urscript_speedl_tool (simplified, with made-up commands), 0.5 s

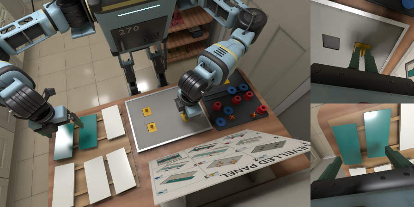R -384 593 243, 1 100 -1, 96 0 29, 110. L 83 662 325, -1 100 0, 31 0 -95, 13. Base. Camera 701, -6 86 50, 100 7 0

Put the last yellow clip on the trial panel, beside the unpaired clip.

right: speedl(in_tool([0.000, 0.000, 0.000, 0.00, 0.00, 0.00]), a=5)
right: rq_move(0)
left: speedl(in_tool([0.049, -0.023, -0.072, 0.00, 0.00, 0.00]), a=5)
left: rq_move(213)
set_base([0.000, 0.000, 0.000])
